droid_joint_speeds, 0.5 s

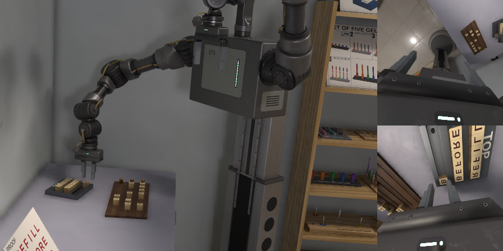R joints 49 60 -86 86 -55 -17 74, 403 -475 813, 0 0 -100, 60 -80 0, 31. L joints 153 20 -100 130 -54 52 -148, 299 104 1378, 0 0 -100, 0 -100 0, 110. Torso joints 887. Camera 1383 1297 1562, -63 -74 -24, -77 63 8

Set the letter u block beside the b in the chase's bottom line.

[-0.13, 0.02, -0.02, 0.68, -0.10, -0.42, 0.37, 0.72, 0.00, 0.00, 0.00, 0.00, 0.00, 0.00, 0.00, 0.00, 0.000]
